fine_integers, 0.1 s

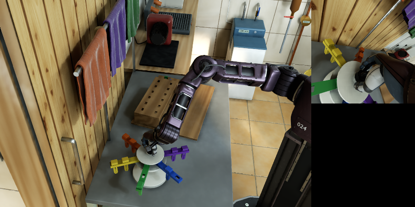R 513 -411 156, 0 -1 -100, -16 -99 1, 37, tips 12 14 104, 20 63 105, 6 64 105, -8 34 51, -18 33 46. Base. Camera 1052 211 1093, -51 -57 -65, -75 66 2
51349,-41081,15595,31259,-2510,33,3720,1216,1385,10423,2046,6336,10506,568,6395,10482,-845,3363,5061,-1834,3348,4568,0,0,0

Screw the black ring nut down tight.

51373,-41206,15595,31363,772,25,3700,1252,1420,10424,2049,6301,10516,568,6394,10471,-844,3371,5491,-1730,3275,4911,-2,-1,-3
